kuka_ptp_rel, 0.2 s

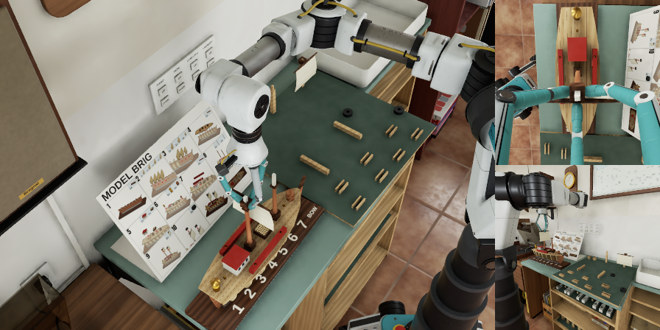R joints 94 31 -82 89 -87 95 -57, 539 -45 1120, 4 6 -100, 43 -90 -4, 18, tips 0 -17 199, 14 8 198, -12 6 198. Torso joints 438. Base. Camera 458 686 2112, 7 -64 -76, -100 -4 -6

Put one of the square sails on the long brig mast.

PTP_REL {A1 -0.27, A2 0.06, A3 -0.08, A4 0.05, A5 -0.22, A6 -0.23, A7 -0.04}
GRIP(2.4)
